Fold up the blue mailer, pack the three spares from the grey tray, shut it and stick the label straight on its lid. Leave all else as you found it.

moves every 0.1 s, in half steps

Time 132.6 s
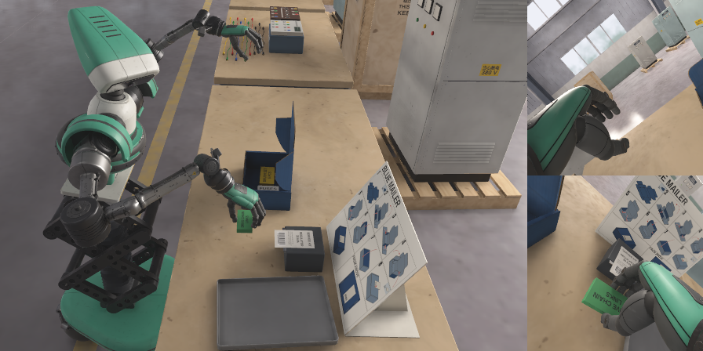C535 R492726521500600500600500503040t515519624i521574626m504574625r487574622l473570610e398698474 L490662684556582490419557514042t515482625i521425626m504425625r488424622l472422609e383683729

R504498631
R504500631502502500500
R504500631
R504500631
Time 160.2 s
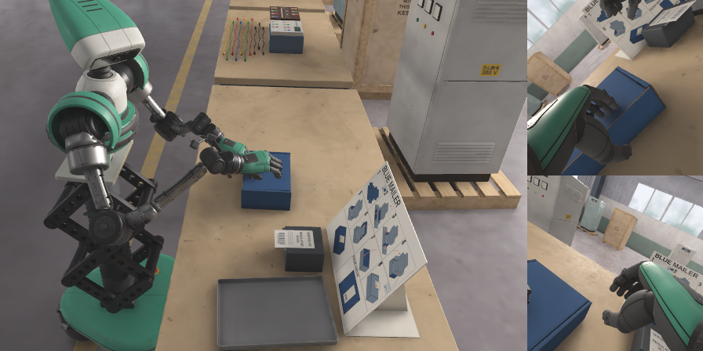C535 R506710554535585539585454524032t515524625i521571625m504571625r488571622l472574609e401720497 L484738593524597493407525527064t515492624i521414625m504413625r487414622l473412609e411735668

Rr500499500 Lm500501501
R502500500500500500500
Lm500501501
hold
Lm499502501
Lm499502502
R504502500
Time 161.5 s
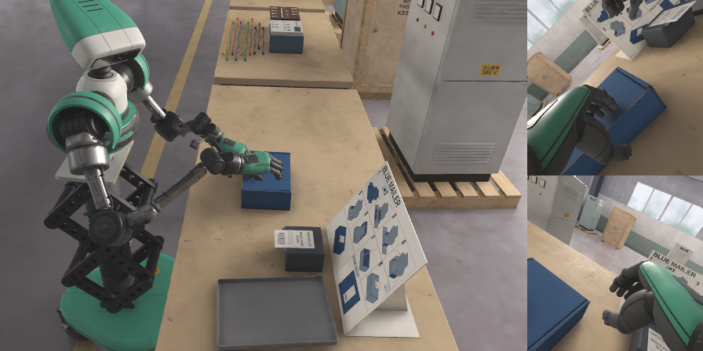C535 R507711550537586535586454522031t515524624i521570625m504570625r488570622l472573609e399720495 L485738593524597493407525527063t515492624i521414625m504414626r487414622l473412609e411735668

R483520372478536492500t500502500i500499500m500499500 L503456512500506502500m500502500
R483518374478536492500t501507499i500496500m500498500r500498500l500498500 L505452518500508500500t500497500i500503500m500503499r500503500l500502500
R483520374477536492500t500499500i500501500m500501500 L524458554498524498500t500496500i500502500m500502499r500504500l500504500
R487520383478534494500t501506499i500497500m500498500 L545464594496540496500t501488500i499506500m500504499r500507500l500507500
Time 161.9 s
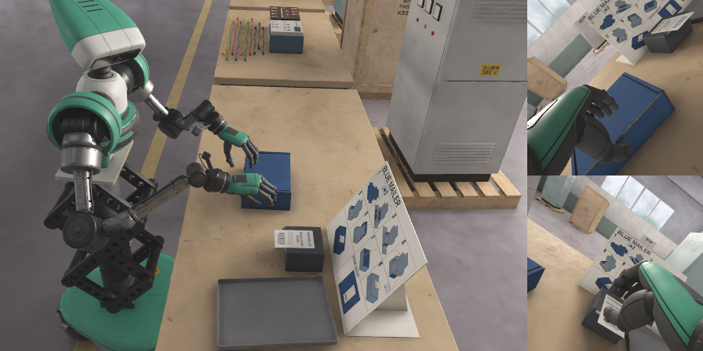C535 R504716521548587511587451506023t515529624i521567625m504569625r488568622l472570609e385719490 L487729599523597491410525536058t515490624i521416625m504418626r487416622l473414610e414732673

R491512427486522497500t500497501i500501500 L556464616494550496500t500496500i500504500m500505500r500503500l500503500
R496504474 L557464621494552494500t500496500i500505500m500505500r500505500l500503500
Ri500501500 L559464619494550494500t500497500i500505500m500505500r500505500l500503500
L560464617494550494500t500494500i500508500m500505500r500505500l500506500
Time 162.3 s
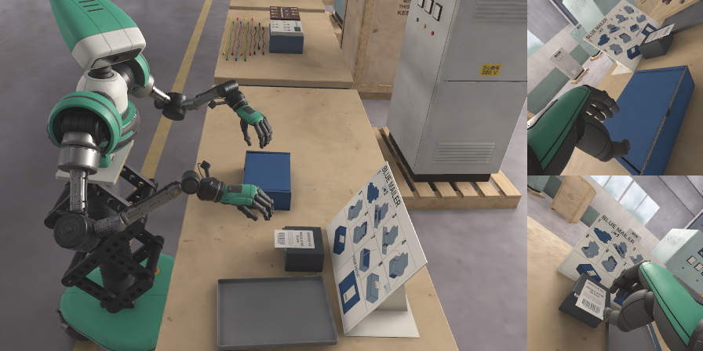C535 R502718511550587501587450501025t515527624i521568625m504567625r488568622l472570609e381719489 L497722620522596481427528562048t515484624i521421626m504423625r487421622l473419610e414723693

L558464615492550495500t500496500i500505500m500505500r500505500l500509500
L552464606492548495500t500496500i500506500m500505500r500506500l500503500
L531476566496532496500t500496500i500504500m500504500l500503500
Ll500502500
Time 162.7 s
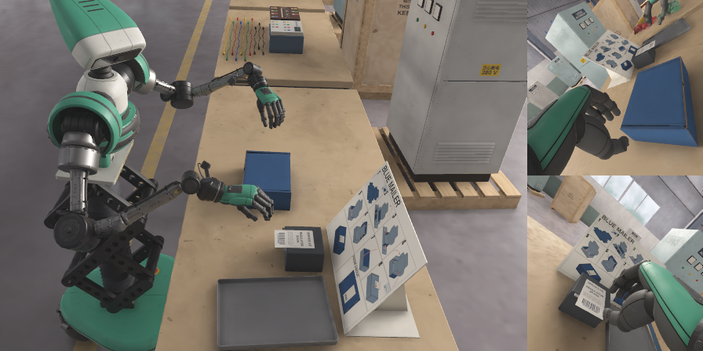C535 R502718511550587501587450501026t515527625i521568625m504567625r488568622l472570609e381719489 L509715643516594470453534581036t515479624i521428626m504429625r487428622l473426610e420714697

L500500498t500494499i500504499m500502499
Lt500499500i500501500m500501500l500501500
R500500500
R502506500498500496500i500499500r500499500l500499500
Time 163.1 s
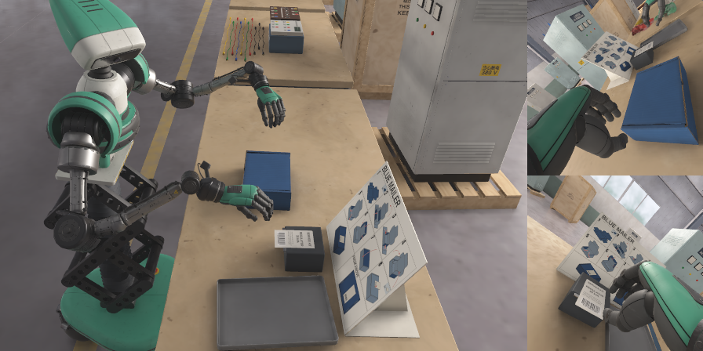C535 R502718511550587501587450501026t515527625i521568625m504567625r488568622l472570609e381719489 L509714643516594470455534583029t515475624i521431625m504431625r487430622l473428610e420713697

R498536502500500472500
R492568499502500448500t500501500m500499500 L498500500
R488584497501500438500i500499500r500499500l500499500
R494580498500500440500
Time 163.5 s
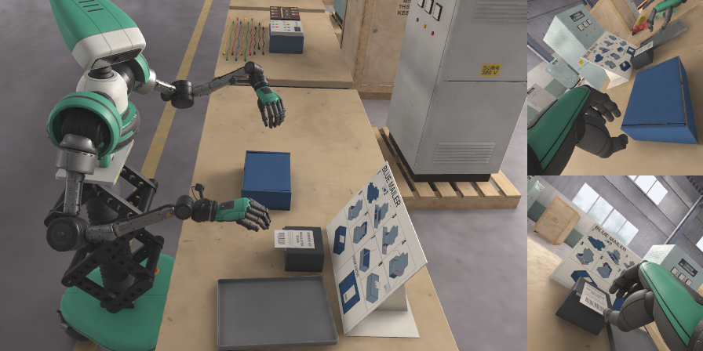C535 R502728511573568501568427501024t515527625i521567625m504566625r488567622l472569609e368731502 L509714643516594470455534583030t515476624i521431626m504431625r487430622l473428610e420713697

R512564501501500456500
R530544500500502476500t500501500
R542522499499502490500
R546512499500500496500i500499500m500499500r500499500l500499500
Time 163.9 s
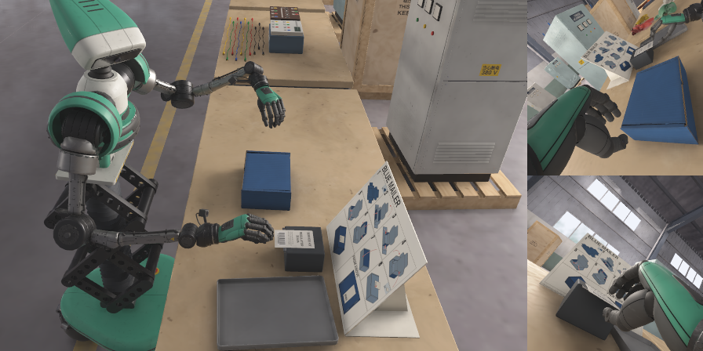C535 R508738511586550500550414500023t515528625i521566625m504566625r488566622l472569609e370737510 L509715643516594470455534583030t515476624i521431626m504431625r487430622l473428610e420713697

R544504501t500504499i500498500
R536502501t500502500m500498500r500498500l500497500
R520500499t500505500i500496500m500496500r500495500l500494500
Ri500496500m500496500r500495500
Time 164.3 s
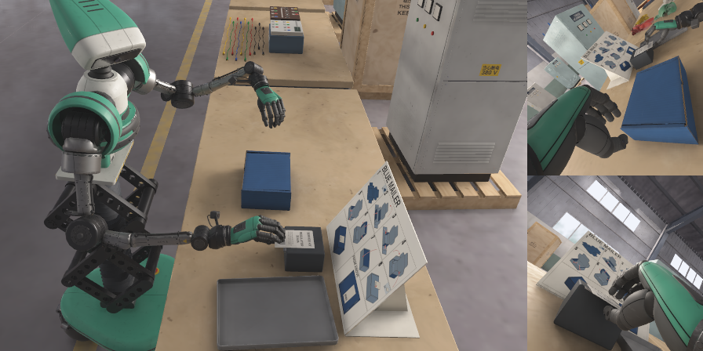C535 R516739512587550501550413501018t516531624i521564625m504564625r488564622l472566610e378737510 L509715643516594470455534583030t515476624i521431626m504431625r487430622l473428610e420713697

Rt499504500i500496500m500495500r500495500l500494500
Rt499504500i500495500m500495500r500495500l500494500
Rt500504500i500495500m500495500r500495500l500494500
Rt500504500i500495500m500495500r500494500l500494500
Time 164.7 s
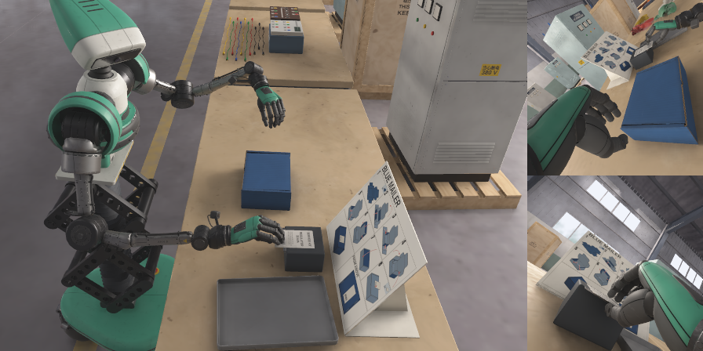C535 R516739512587550501550413500009t515535624i521559625m504559625r488559622l472559610e378737510 L509714643516594470455534583030t515476624i521431626m504431625r487430622l473428610e420713697

Rt500505500i500495500m500495500r500494500l500495500
Rt500505500i500495500m500495500r500495500
Rt500505500i500495500m500495500
Rt500503499i500499499m500499499r500496499l500497500
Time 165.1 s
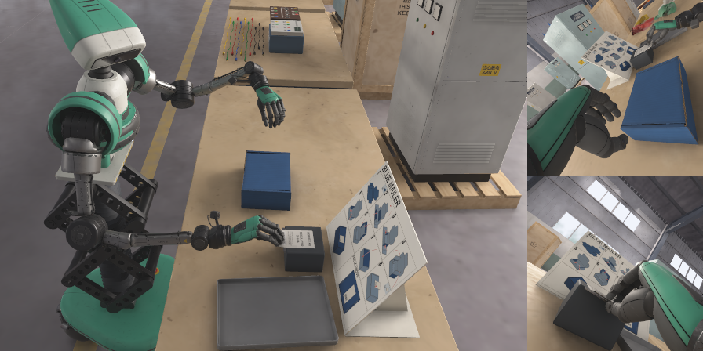C535 R516738512587550501550413500000t515539625i521554626m504554626r488552622l472553610e378737510 L509714643516594470455534583030t515476624i521431626m504431625r487430622l473428610e420713697

Rt501508497i500497498m500499498r500498499
Rt501512495i500495497m501498498r500498499
hold
Ri500494498m501496499r501497499
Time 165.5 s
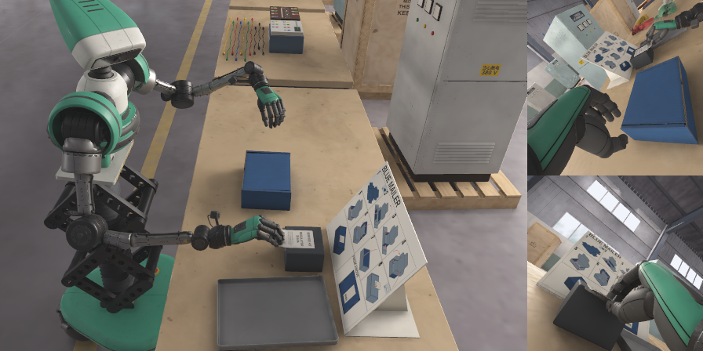C535 R516738512587550501550413501000t515541624i521554625m504554625r487552622l472551610e378737510 L509715643516594470455534583030t515476624i521431626m504431625r487430622l473428610e420713697

hold
Ri499494498
hold
hold
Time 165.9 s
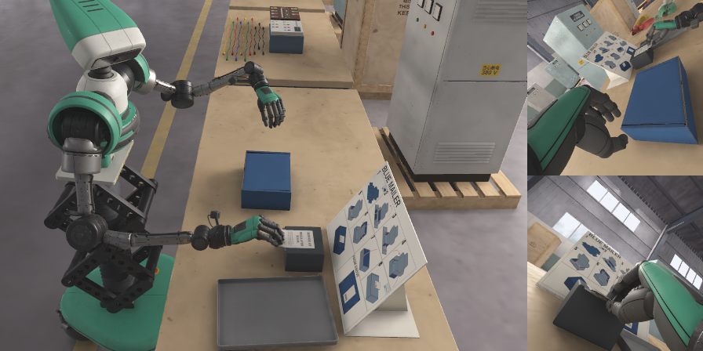C535 R516738512587550501550413501000t515541624i521553625m505554625r488552622l472551610e378737510 L509714643516594470455534583030t515476624i521431626m504431625r487430622l473428610e420713697

R500482500
R502460500
R504440500
R506432500
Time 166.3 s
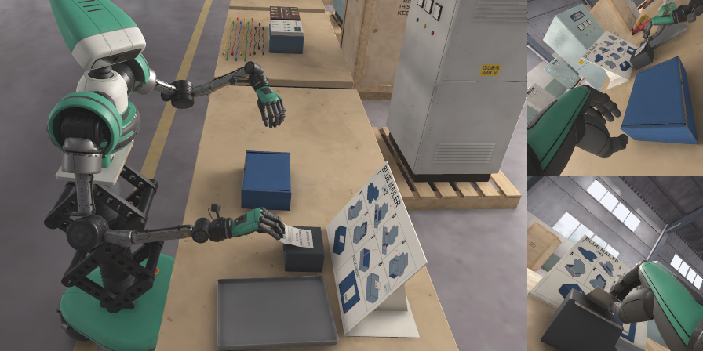C535 R517730512587550501550413500000t515542623i521553625m505553625r488549621l472551610e379736509 L509714643516594470455534583030t515476624i521431626m504431625r487430622l473428610e420713697

R508428501500500504500
R510428501499500512500
R506432500500500526500
R500436502501500540500
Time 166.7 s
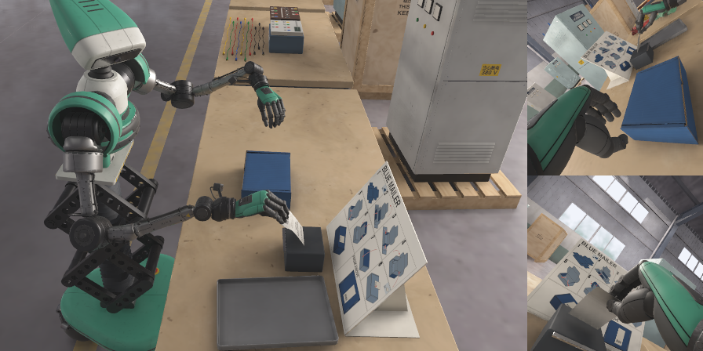C535 R518716511579561501561421500000t515542623i521553625m505553625r488549621l472551610e384732503 L509715643516594470455534583030t515476624i521431626m504431625r487430622l473428610e420713697

R496440502500500550500
R496446502498500550500
R496466500498500532500
Rm500496498
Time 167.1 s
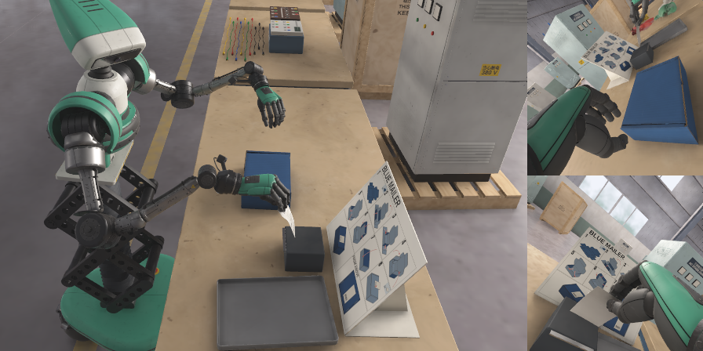C535 R517707512559581500581441501000t515542623i521553625m505553625r488549621l472551610e394720493 L509715643516594470455534583030t515476624i521431626m504431625r487430622l473428610e420713697

hold
Rt502508498
hold
hold
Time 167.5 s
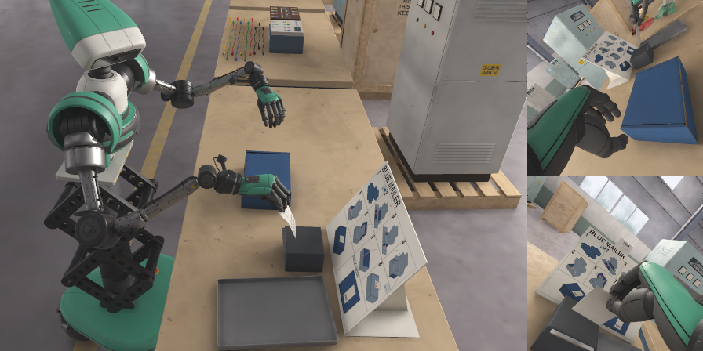C535 R516707512559581500581441501000t515542624i521553625m504553625r488549621l472551610e394719492 L509714643516594470455534583030t515476624i521431626m504431625r487430622l473428610e420713697

R498500500
hold
hold
hold
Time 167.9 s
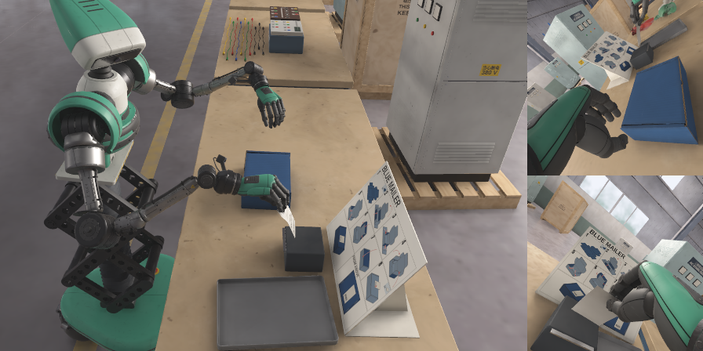C535 R516707512559581500581441501000t515542624i521553625m504553625r488549621l472551610e394719492 L509714643516594470455534583030t515476624i521431626m504431625r487430622l473428610e420713697

R494500550500502500500
R487500597
R485498621500502498500
R485498621
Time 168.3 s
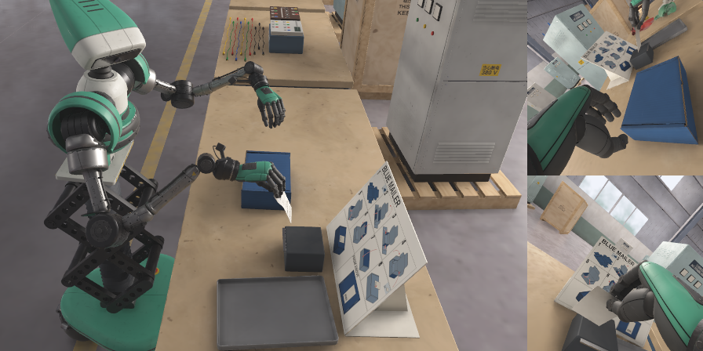C535 R514708531559580500580441500000t515542624i521553625m504553625r488549621l472551610e397725499 L509715643516594470455534583030t515476624i521431626m504431625r487430622l473428610e420713697

R485500619502502498500
R485500617
R487500617
R487502619500502498500
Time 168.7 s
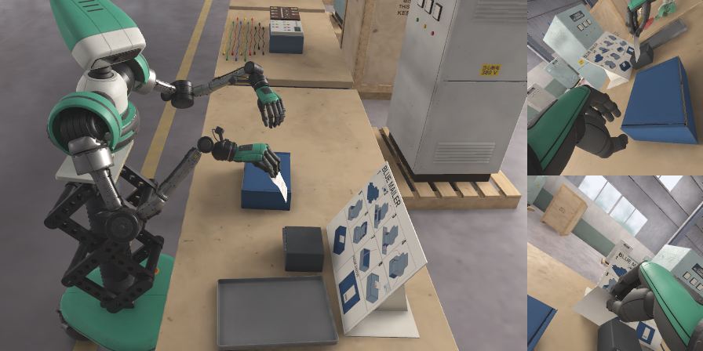C535 R511707557560580500580440499000t515542624i521553625m504553625r488549621l472551610e404732513 L509714643516594470455534583030t515476624i521431626m504431625r487430622l473428610e420713697

R487500619
R485500619
R485500617500502500500
R488504611500502496500e528500562
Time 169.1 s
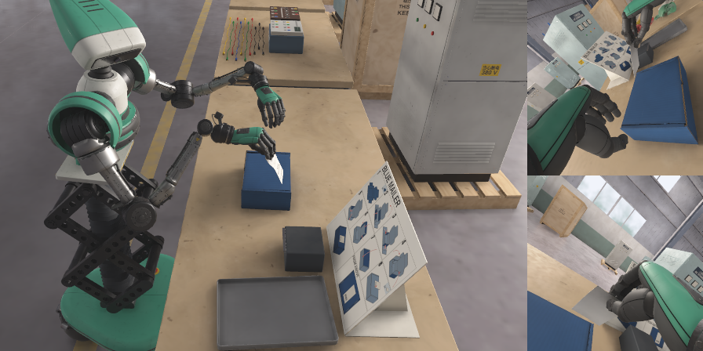C535 R508707582561579498579439498000t515542624i521553625m504553625r488549621l472551610e411735531 L509714643516594470455534583030t515476624i521431626m504431625r487430622l473428610e420713697

R488516583498498478500e495506516
R486530549495496458500e457520483
R484540533496494450500e440526476
R484540529496494452500e445522482
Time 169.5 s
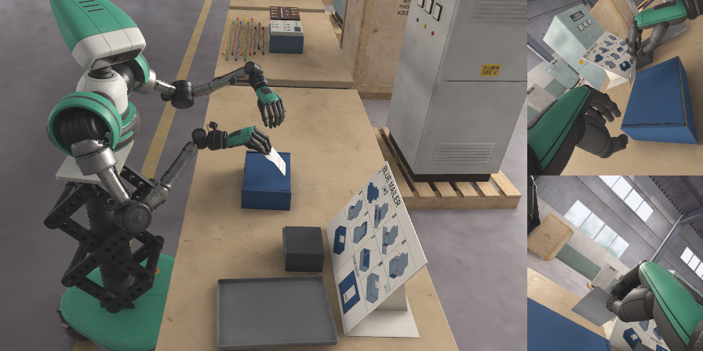C535 R506713594581558498558419502000t515542624i521553625m504553625r488549621l472551610e405738531 L509715643516594470455534583030t515476624i521431626m504431625r487430622l473428610e420714697

R491526519496496470500
R497510508497498488500
hold
hold
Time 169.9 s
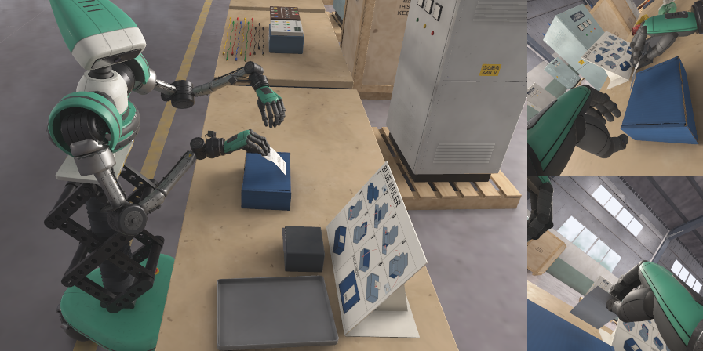C535 R505715595587550498550413504000t515542624i521553625m504553625r488549621l472551610e401739530 L509714644516594470455534583030t515476624i521431626m504431625r487430622l473428610e420713697

hold
hold
hold
hold
hold
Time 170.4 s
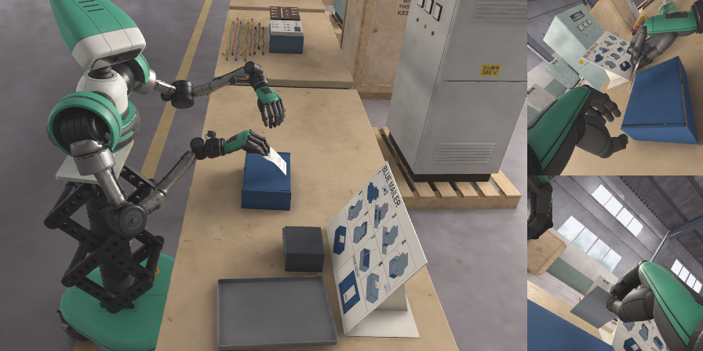C535 R505715595587550498550414504000t515542624i521553625m504553625r488549621l472551610e401739530 L509714643516594470455534583030t515476624i521431626m504431625r487430622l473428610e420713697

R492514501500498500500
R484530505
R482538505500498500500
R484534503
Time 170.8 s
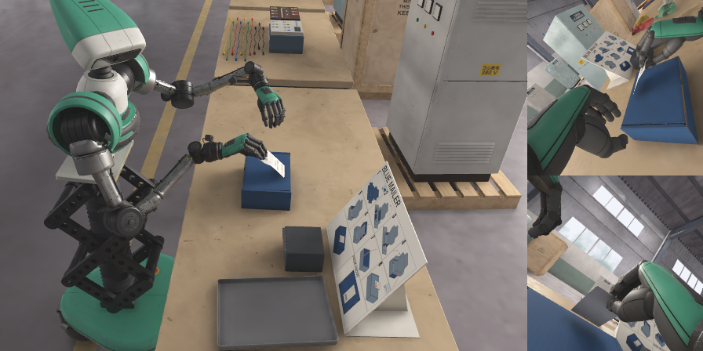C535 R503719596587550499550414504000t515542624i521553625m504553625r488549621l472551610e398740529 L509715643516594470455534583030t515476624i521431626m504431625r487430622l473428610e420713697

R486532501
R486532499
R484532499
R482530501
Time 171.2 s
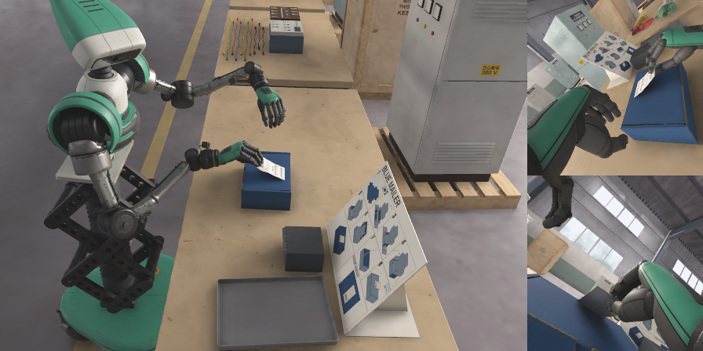C535 R500727596587550499550413505000t515542624i521553625m504553625r488549621l472551610e394741528 L509715643516594470455534583030t515476624i521431626m504431625r487430622l473428610e420713697

R482530501
R484528501
R492518499
R498506500
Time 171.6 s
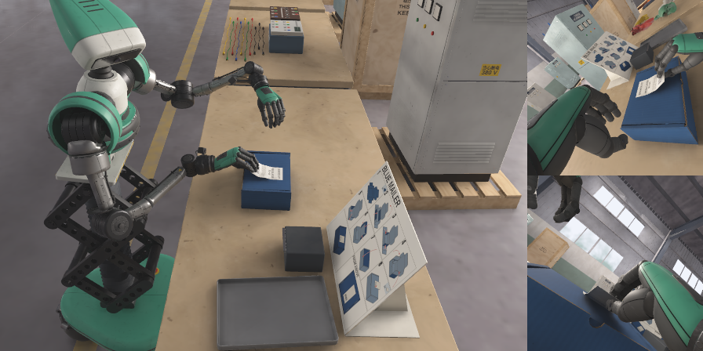C535 R496732596587550499550413505000t515542624i521553625m504553625r488549621l472551610e390742527 L509714643516594470455534583030t515476624i521431626m504431625r487430622l473428610e420713697

hold
hold
L515512461508514503500
L530526422518528503500
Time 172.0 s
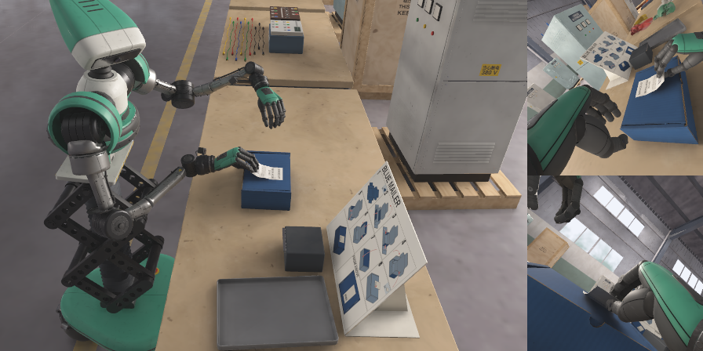C535 R496732596587550499550414505000t515542624i521553625m504553625r488549621l472551610e390742527 L509715643516594471456533583030t515476624i521431625m504431625r487430622l473428610e423713695

L537530402522536506500
L537530404522534506500
L529528406522532504500
L519530407520528501500
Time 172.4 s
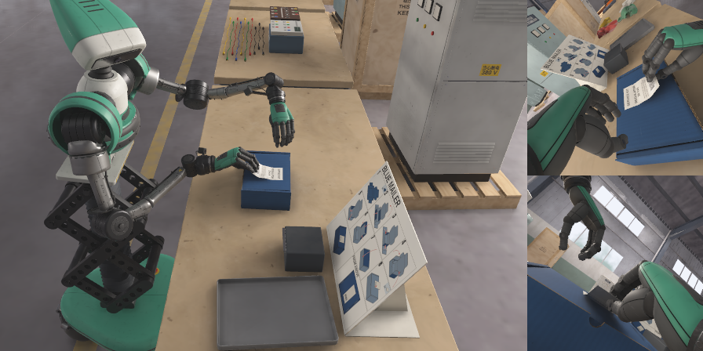C535 R497732596587550499550414505000t516542624i521553625m504553625r488549621l472551610e391742527 L516722624505598482477518596030t515476624i521431625m504431625r487430622l473428610e438704677

L507530404516524501500
L499530404512520503500
L496528412510516503500
L495528425508514501500
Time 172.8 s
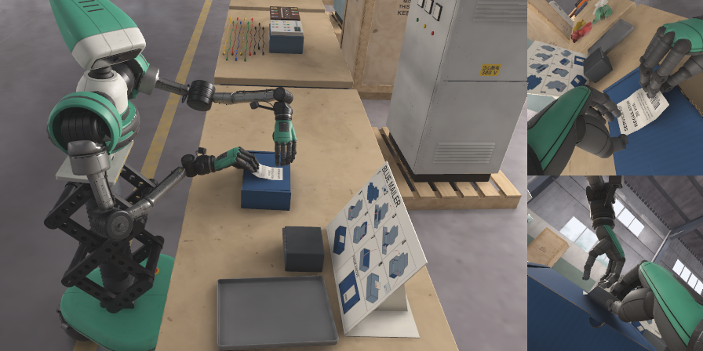C535 R496732596587550499550414505000t516542624i521553625m504553625r488549621l472551610e391742527 L518729602500600494495506600030t515476624i521431625m504431625r487430622l473428610e444697659

L497528456506508498500
Rt500505498i500495498 L499528484
R502496500502500506500t500502499i500498499m500499499 L500528498500500500500
R504494498503502512500t500499500i500501500m500501500r500501500l500501500 L498528500
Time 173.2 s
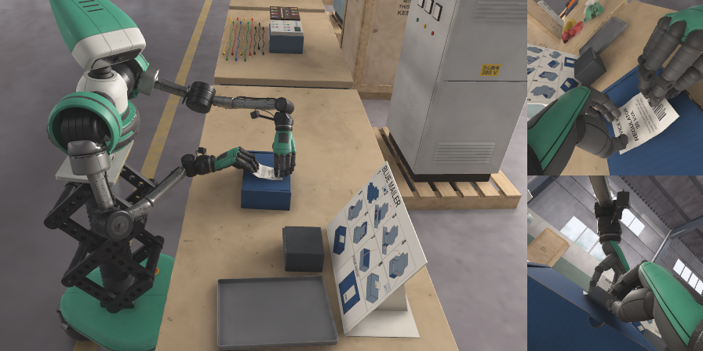C535 R497732596586551499551414504000t515541624i521553625m504553625r488549621l472551610e391742527 L517734596500600497499503600030t516476624i521431626m504431625r487430622l473428610e445695654

R506494496505504514500t500499500i500502500m500502500r500502500l500502500 L498526500
R510494497505504514500i500501500m500501500r500501500l500501500 Lt500499500
R512496499505502518500t500499500i500501500m500501500r500502500l500502500
R512498497502502524500t500497500i500503500m500503500r500503500l500503500e519498511
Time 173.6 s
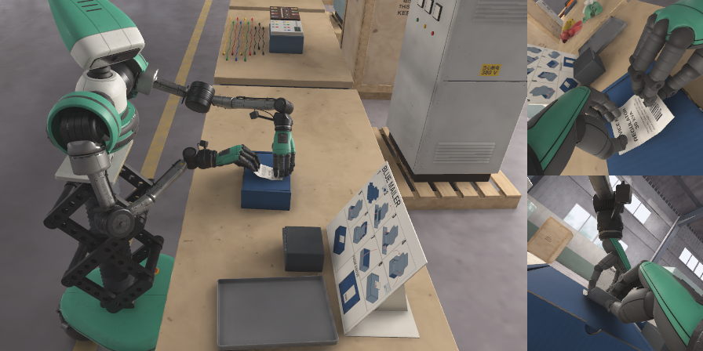C535 R497731596579561499561421500000t516540624i521555625m504555625r488551621l472552610e392742530 L517735596501600498499502600031t514476624i521431625m504431625r487430622l473428610e445695653

R512500497502502534500t499490500i500507500m500507500r500511500l500508500e529496516 Lt501499501
R512500499501502542500t498494500i500502500m500503500r500506500l500506500e536494525
R512504499501500546500t498490500i500505500m500505500r500509500l500509500e548488524
R512504501501500546500t498493500r500504501e563478511
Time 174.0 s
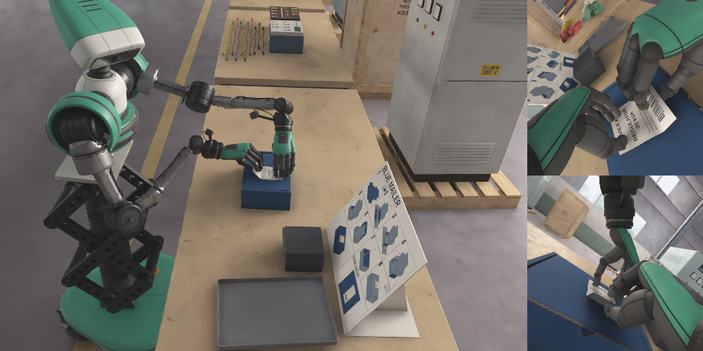C535 R498732596559580499580441499011t516533624i521559625m504559625r488559621l472560610e400741534 L517735596501600498499502600030t514476624i521431625m504431625r487430622l473428610e445695653

R508504499501500544500t498493500m500503500r499504501l500506500e566472501 Lt501499501
R502502498501500538500t498495500i500502500m500502500r499503500e556472498
R490500497502498524500t499498500
R479496490501498512500t500499500i500504500m500504500r500504500l500504500
